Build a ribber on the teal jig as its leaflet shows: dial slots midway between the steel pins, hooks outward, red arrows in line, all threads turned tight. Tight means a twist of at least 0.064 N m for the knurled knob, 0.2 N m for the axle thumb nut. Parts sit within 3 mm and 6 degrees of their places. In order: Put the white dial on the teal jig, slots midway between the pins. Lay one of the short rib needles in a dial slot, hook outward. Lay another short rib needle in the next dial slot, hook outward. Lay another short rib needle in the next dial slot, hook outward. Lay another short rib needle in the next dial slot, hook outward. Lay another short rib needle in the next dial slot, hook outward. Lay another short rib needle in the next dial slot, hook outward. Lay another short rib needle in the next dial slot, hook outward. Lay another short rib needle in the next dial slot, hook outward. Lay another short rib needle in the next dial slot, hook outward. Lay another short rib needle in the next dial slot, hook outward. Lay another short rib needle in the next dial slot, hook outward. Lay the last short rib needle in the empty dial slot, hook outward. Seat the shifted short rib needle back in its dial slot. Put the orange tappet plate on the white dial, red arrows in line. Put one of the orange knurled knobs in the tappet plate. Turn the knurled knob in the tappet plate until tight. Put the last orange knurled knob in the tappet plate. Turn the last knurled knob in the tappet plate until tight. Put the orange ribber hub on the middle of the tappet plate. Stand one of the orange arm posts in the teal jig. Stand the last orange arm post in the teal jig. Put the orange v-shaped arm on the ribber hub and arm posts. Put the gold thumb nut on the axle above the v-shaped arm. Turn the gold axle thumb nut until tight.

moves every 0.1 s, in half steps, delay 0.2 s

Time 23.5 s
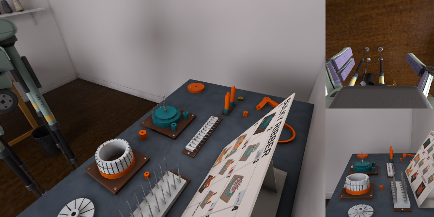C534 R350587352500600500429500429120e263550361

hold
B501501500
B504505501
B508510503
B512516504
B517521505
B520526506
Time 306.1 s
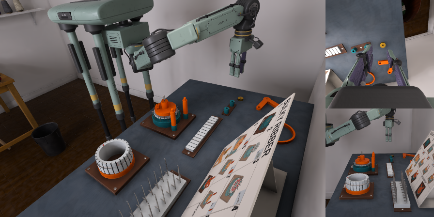C534 R580595443498600500590501543038e497549416

R570558452499606498500e552538510
R566562457499604498500e551548509
R558564463499596498500e543540510
R539556474497572499500
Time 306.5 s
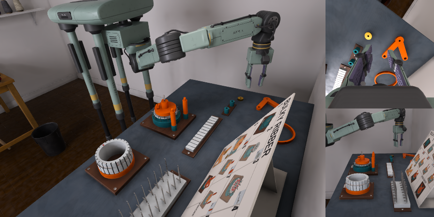C534 R595606433499600501595501468038e508556419

R520546486496546497500
R506528495498522496500
R502514499499508498500
hold
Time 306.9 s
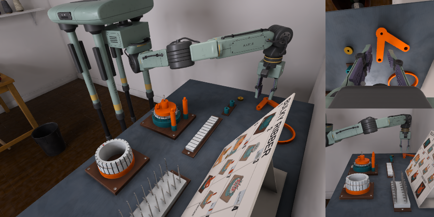C534 R602618428500600500571500429038e512560420

hold
hold
R500510500
R500522500
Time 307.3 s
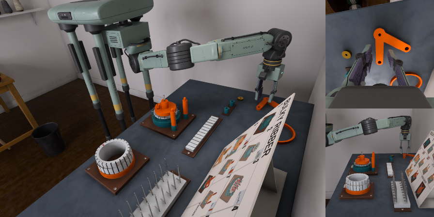C534 R602618428500600500570500428038e512561420

R500528500
R500524500
R500516500
R500508500
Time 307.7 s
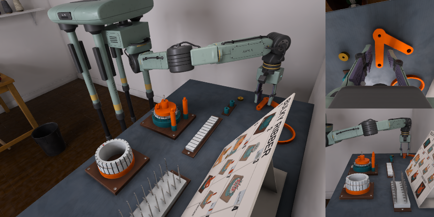C534 R602623428500600500570500428038e512563419

hold
hold
hold
R500500500500500500471
hold
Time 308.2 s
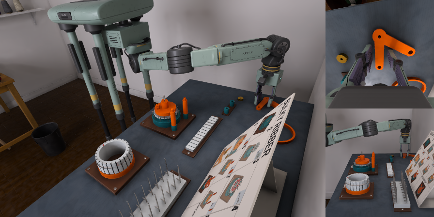C534 R602624428500600500570500428038e512564419

hold
hold
hold
hold
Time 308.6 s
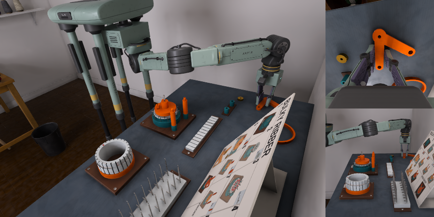C534 R602624428500600500570500428021e512564419

hold
hold
R500498500
R500496500e499490503
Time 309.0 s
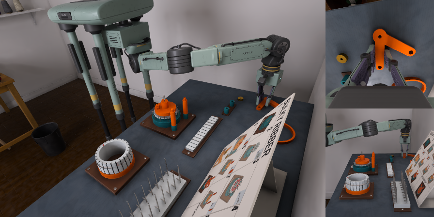C534 R602624428500600500570500428021e512564419

R495480498500496500500
R485456496500490500500
R463438492500482500500
R435434485500476500500e438464477
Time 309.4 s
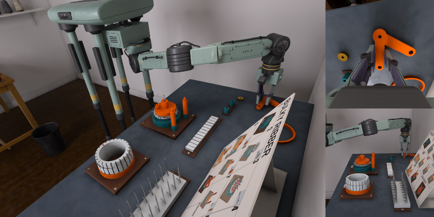C534 R601620428500600500572500431021e511561419

R413438480500470500500e417460471
R403444478501468502500e408468471
R400452478501468502500e405476475
R397458477501468502500e405482478
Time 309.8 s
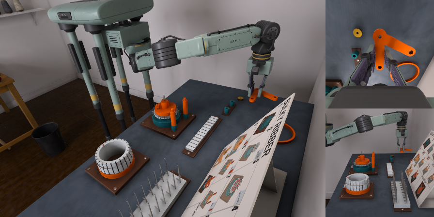C534 R585607424501600499585499447021e495553413

R393460477501466502500e400486482
R393462477502468504500e400492486
R392466475502468504500e400496491
R395468476501468502500e403500496
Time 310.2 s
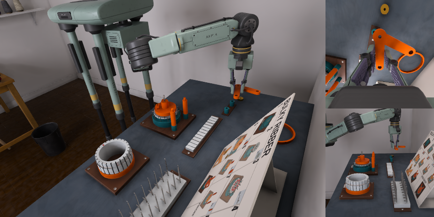C534 R563598419501600499595499468021e473550410

R391470477501468502500e400506500
R390470476501468502500e402512503
R392472475501468502500e406516508
R390476476501466502500e406520512
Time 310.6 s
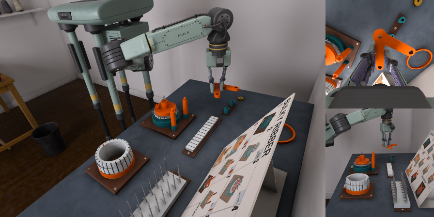C534 R541592414501600499600499490021e452551409

R393478477502468504500e409516520
R392480475502468504500e404498536
R392484475501468502500e403498543
R388490476501468502500e401494553
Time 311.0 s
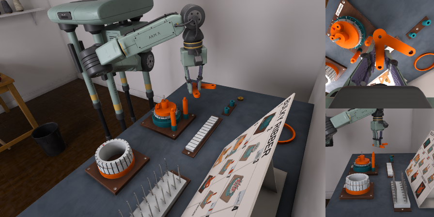C534 R518587409500600499599500514021e432554414

R405502479503472501500e419506544
R435518485503480501500e442512533
R464524491501488502500e465504524
R485516496e485486519
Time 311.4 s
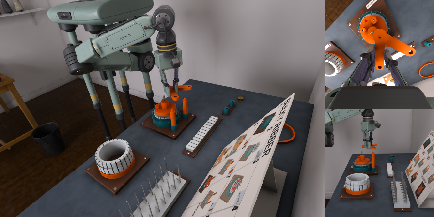C534 R498587405501600500594499533021e415555423

R497506499e495484512
hold
hold
hold
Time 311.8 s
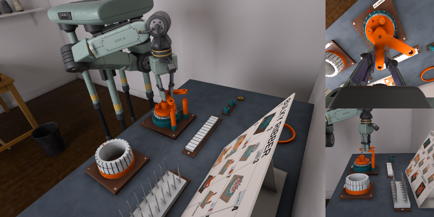C534 R497590404500600500594500535021e413553426

hold
R500500500
R500502500
hold
R500504500
R500506500
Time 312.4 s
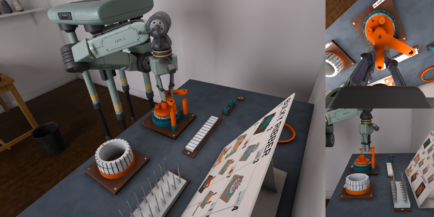C534 R497590404500600500594500535021e413553426

R500508500
R500508500
R500510500
R500510500
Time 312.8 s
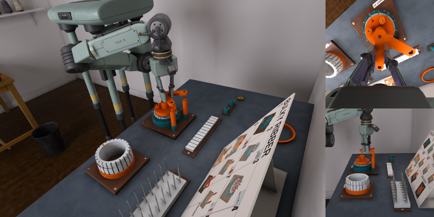C534 R497591404500600500594500535021e412554425

R500512500
R500510500
R500510500
R500510500
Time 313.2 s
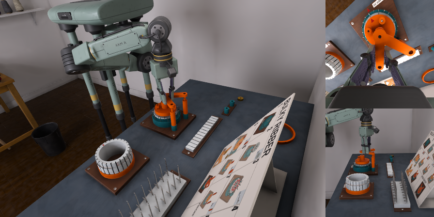C534 R497594404500600500594500535021e412555425

R500510500
R500510500e496500502
R500510500e495500503
R500510500
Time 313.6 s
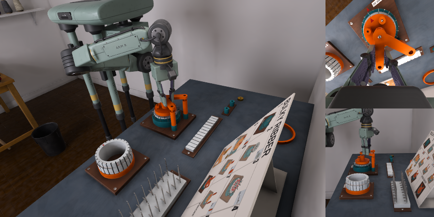C534 R497596404500600500594500535021e412556425

R500510500
R500508500
hold
hold
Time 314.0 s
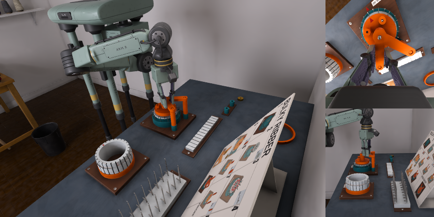C534 R497598404500600500594500535021e411557425

hold
R500500500500500500511
hold
hold
hold
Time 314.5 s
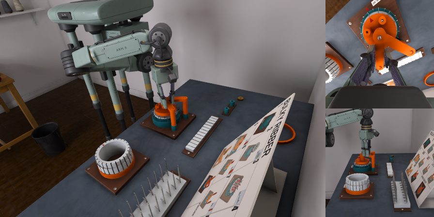C534 R497598404500600500594500535022e411557425

R504486503500498500500
R509460505500496500500
R534450515500492500500e531466491
R568464529500488500500e556462477
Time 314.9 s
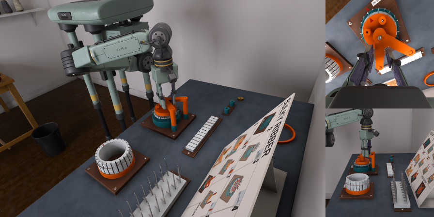C534 R497596405500600500593500536032e412556425

R592486542500486500504e575470466
R600502545500484500500e584478463
R600510545500484500500e588482466
R600516545500482500500e591488467
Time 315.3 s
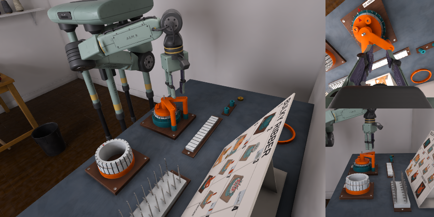C534 R512590411500600500590500544033e427549419

R600522545499484498500e592494471
R599526543501484497500e594502474
R596528542501484497504e598516472
R597532544499484498500e602518477
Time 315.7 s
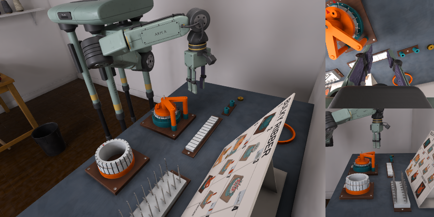C534 R533593421499600500584501554036e447547412

R597534544499484498500e600514487
R595536545499484498500e600512496
R594536543501484497500e598514501
R593540541501484497500e598518505
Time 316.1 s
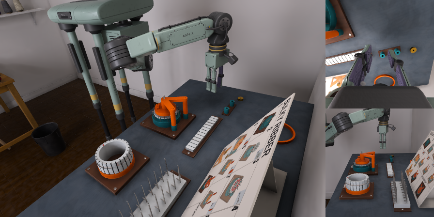C534 R551599429499600500578501563040e463549409

R593546541499482498500e598524510
R590550538499484498500e594526514
R576552532499486498500e578528513
R551552522501490497500e550528507
